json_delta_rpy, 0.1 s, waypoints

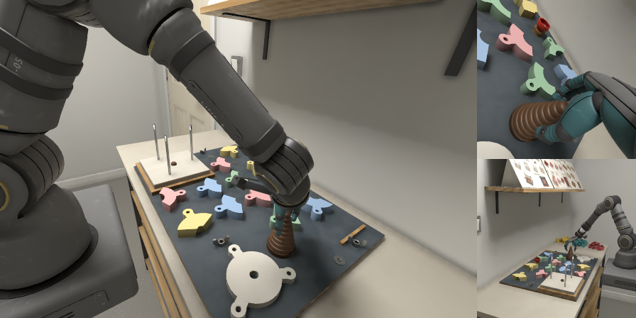R 466 -157 86, 0 0 -100, 94 35 0, 46, tips 13 10 104, 18 69 106, 4 69 105. Base. Camera 169 -379 409, 53 72 -45, 82 -57 5

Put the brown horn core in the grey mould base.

{"arm": {"position": {"x": -0.1, "y": 0.2, "z": -2.8}, "rotation": {"roll": 0.0, "pitch": 0.1, "yaw": -0.7}, "grip": 0.44, "thumb": {"thumb_x": 0.0, "thumb_y": 5.0, "thumb_z": 0.0}, "index": {"index_x": 0.0, "index_y": -6.1, "index_z": 0.0}, "middle": {"middle_x": 0.0, "middle_y": -5.0, "middle_z": 0.0}}, "base": {"forward": 0.9, "left": -0.5, "turn_left": 0.0}}
